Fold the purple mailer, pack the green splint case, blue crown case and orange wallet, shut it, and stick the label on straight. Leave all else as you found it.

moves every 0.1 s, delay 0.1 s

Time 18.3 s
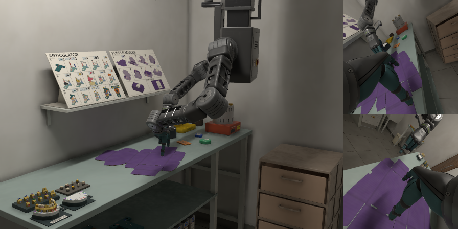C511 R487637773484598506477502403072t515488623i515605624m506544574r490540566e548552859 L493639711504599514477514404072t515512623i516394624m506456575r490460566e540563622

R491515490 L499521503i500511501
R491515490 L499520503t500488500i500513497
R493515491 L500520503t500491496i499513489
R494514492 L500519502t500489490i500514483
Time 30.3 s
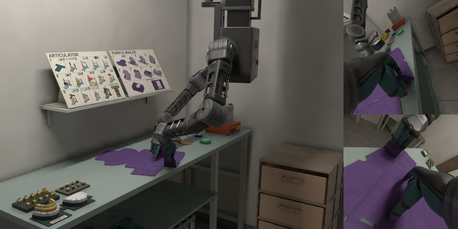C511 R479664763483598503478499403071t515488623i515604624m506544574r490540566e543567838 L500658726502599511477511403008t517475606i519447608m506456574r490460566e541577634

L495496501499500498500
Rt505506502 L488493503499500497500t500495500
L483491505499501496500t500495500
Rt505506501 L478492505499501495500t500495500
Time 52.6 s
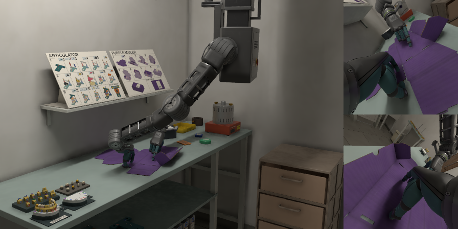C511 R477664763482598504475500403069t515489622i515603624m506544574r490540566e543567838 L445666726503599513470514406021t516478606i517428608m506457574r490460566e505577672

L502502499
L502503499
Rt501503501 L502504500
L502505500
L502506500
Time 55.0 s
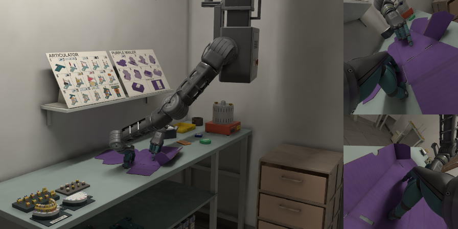C511 R477664763482598504476499403069t516489622i515602625m506544574r490540566e543567838 L446668730504599513470513405022t517480607i517428608m506457574r490460566e504577676

hold
Lt499496499
hold
L504500504t499495499
L504498503
L503494503t500494498
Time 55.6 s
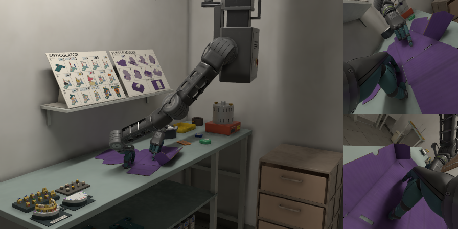C511 R477664763482598504476499403069t516489622i515602625m506544574r490540566e543567838 L446668730504599513470513405023t517480607i517428608m506457574r490460566e504577675

L503491504501500500500t500494498
Rt502503501 L504487506502500503500
L506484508503499507500t500493498
L507482512504499510500
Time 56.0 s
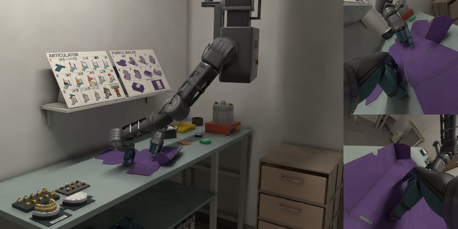C511 R477664763482598504476499403069t516489622i515602625m506544574r490540566e543567838 L446665730503599513470513405022t517480607i517428608m506457574r490460566e506578671

L508482515504498512500t500493497
Rt503504500 L510484520505498513500t500493498
Rt503503500 L512488523505498512500
L513493527503499508500
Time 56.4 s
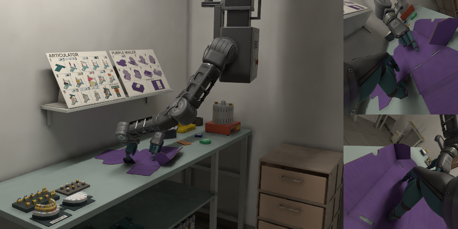C511 R477664763482598504476499403069t516488622i515601625m506544574r490540566e543567838 L447657735486597518471513405020t516477604i517428608m506457574r490460566e514580661

Rt503504501 L513499528
L513505529
L512510526t501502503
L511514523t501505504
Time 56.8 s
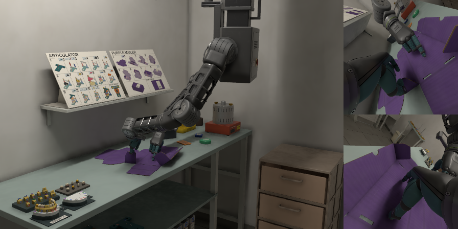C511 R477664763482598504476499403069t516489622i516602625m506544574r490540566e543567838 L450654745479596520470514405013t516470602i517428608m506457574r490460566e516582661

L508515522t501506504
L497517522501500500500t500505503
L488521521t500504503
L490519516
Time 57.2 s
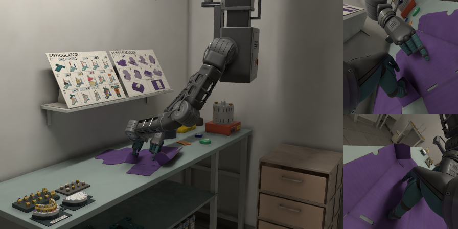C511 R477664763482598504476500403069t516489622i515602625m506544574r490540566e543567838 L452659754479596521470514406019t517477607i517428608m506457574r490460566e515584669

L498515510
L503509503t500501500
Lt500500499
hold
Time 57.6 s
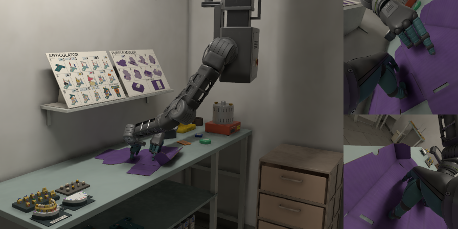C511 R477664763482598504476500403069t516489622i516602625m506544574r490540566e543567838 L449665759479596521470514406022t517479608i517428608m506457574r490460566e512584678

hold
Lt500499499
hold
Lt500499499
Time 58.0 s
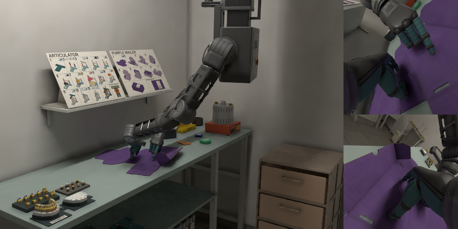C511 R477664763482598504476500403069t516489622i516602625m506544574r490540566e543567838 L449665759479596521470514406021t517479607i517428608m506457574r490460566e512584678

hold
hold
L498493496
Ri504489503 L494484492
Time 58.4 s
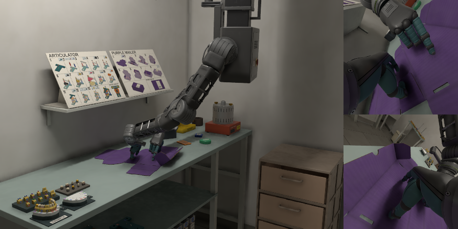C511 R477664763482598504476500403069t516489622i516602625m506544574r490540566e543567838 L449665759479596521470514406020t517478606i517428608m506457574r490460566e513584678

L492479486
L493482481
L495489477
L495494476e502498488
